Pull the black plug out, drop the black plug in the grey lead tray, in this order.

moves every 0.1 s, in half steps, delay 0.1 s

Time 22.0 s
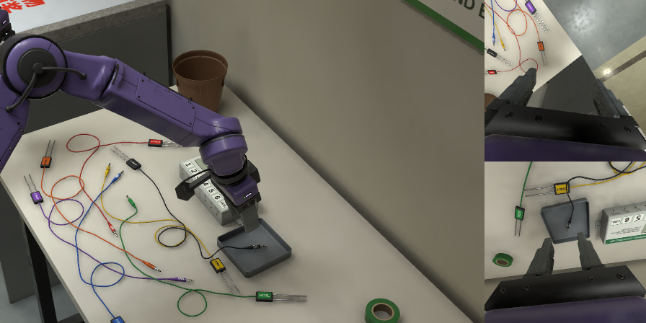C541 R509767521521597514446500584042e426670501 L378737596500600500405500531094e314677542

done
